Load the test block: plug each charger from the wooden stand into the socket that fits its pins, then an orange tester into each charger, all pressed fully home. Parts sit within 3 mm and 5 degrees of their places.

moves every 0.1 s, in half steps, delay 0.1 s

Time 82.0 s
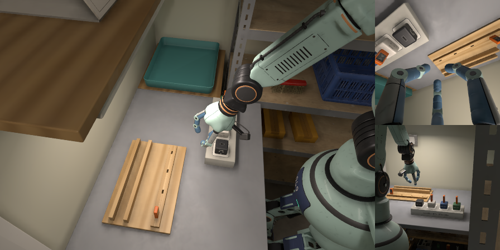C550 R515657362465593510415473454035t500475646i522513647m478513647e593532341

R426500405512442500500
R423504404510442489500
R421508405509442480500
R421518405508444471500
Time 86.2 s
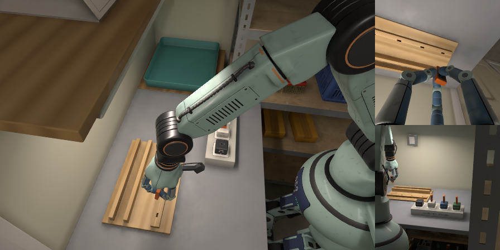C550 R485662322479598498461490408006t500490644i511505645m489505645e566546331

R579462576486556523500
R584484580486558511500
R585496582485560502500
R584500585485560498500t500511494m520492487
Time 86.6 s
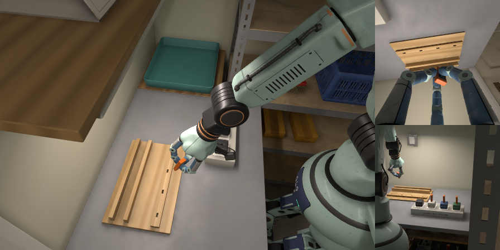C550 R502652338461592502431472434006t500490644i511505645m489505645e589533336

R581504584484560486500
R580508582484558474500
R579518583484552463500
R575528581486548457500
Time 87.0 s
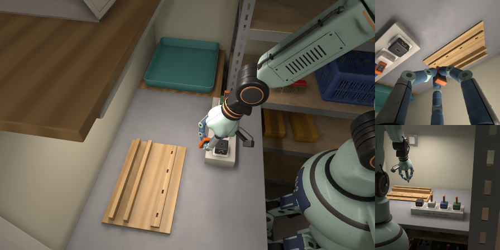C550 R521652357471595506407473475006t500490644i511505645m490505645e599530339

R564540571488540461500
R551548558490532471500
R532552537494522483500
R516554518498514489500i479491487m521492487
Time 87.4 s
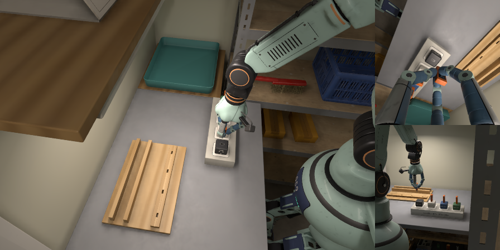C550 R537662373499600500400499510006t500490644i511505645m490505645e588535347

R505540504
R500524500
R500510500
R500504500
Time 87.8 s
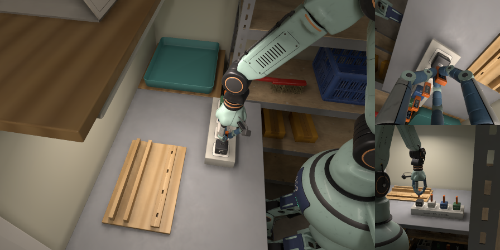C550 R538669374502600500401502514006t500490644i511505645m490505645e583537349

R500502500
hold
hold
R498510501500504504500
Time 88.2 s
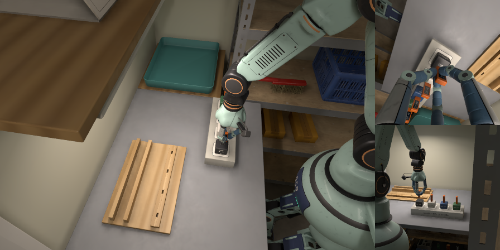C550 R538670374502600500401502513006t500490644i511505645m490505645e583537349

R498518501501506509500
R498518501
R498512501
R500512500
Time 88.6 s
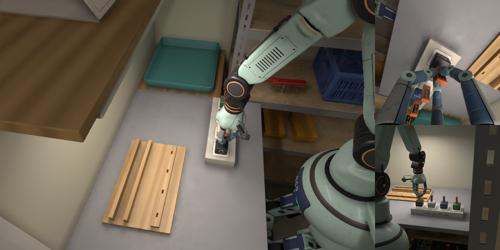C550 R538673374499600500401499516006t500491644i511505645m490505645e582538350

R500514500i479492486m521493487
R500516500
R500518500
R500518500500500500500i479493488m521494488
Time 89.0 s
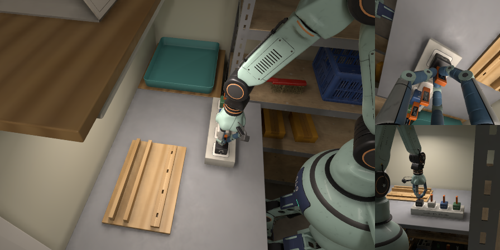C550 R538675374498600500401498516005t500491644i511505644m490505645e581539351

R498518501
R500514500
R500514500t500511494i481490488m519490488
hold
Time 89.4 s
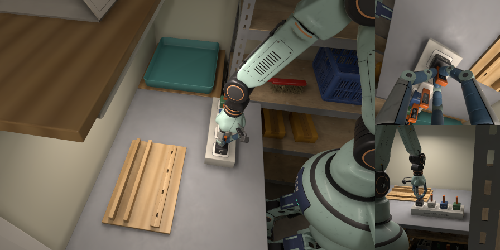C550 R538676374498600500401498516005t500491644i511505645m490505645e580539351

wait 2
R498506501
R498502501
R498498501i480493489m519493489
R498498501
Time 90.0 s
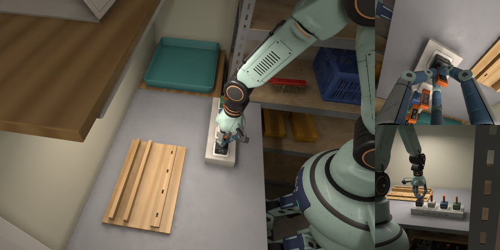C550 R538676374498600500401498516004t500492643i511503644m490503645e580540351

R498498501
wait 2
Rt500505497i489496494m510496494
R500498500t500500499i499500500m501500500
R500482500t500498500i502501500m498501500
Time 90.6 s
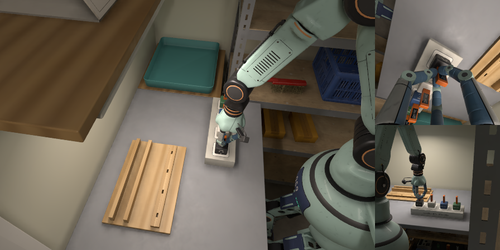C550 R538676374498600500401498516005t500491644i511503645m489504645e580539351

R499458498501500502500t500496500i503502500m497502500
R496428493502500515500t500488501i509506500m491507500
R494410483504500530500t500473502i519514501m479514501
R484406465507500542500t500477502m481513501
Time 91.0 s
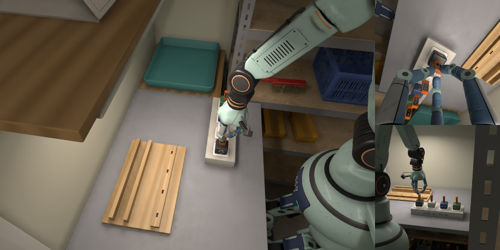C550 R537664373490599502402490516022t500482644i518507646m483508646e588535347

R470412450508500549500m488508500
R459426441507500542500i505504500
R456438435506500534500m499501500
R458452442503500524500
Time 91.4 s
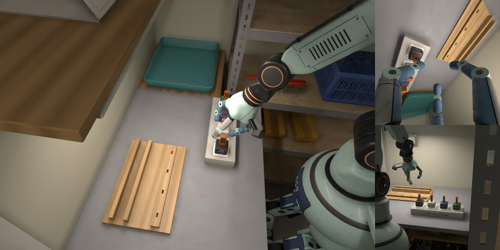C550 R527644360456589509412455514059t500462646i533518646m468518646e614528335

R465466451500500516500
R473478463
R482486474500498504500
R491494485
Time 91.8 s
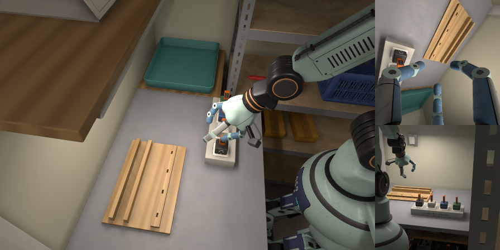C550 R521639353450586509415449513059t500462646i533519646m467519646e618527334

R497498495
hold
hold
hold
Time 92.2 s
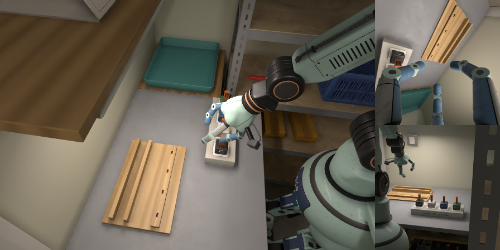C550 R521639352449586509415448513059t500462646i533519646m467519646e618527335

hold
hold
hold
hold
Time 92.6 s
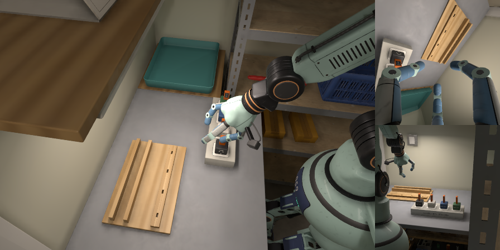C550 R521639352449586509415448513059t500462646i533519646m467519646e618527335

hold
hold
hold
hold
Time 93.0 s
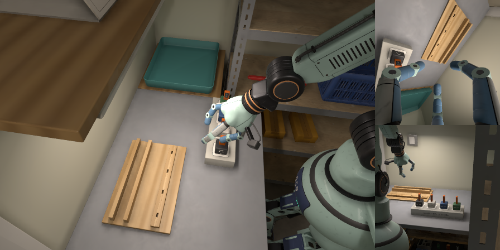C550 R521639352449586509415448513059t500462646i533519646m467519646e618527335

done
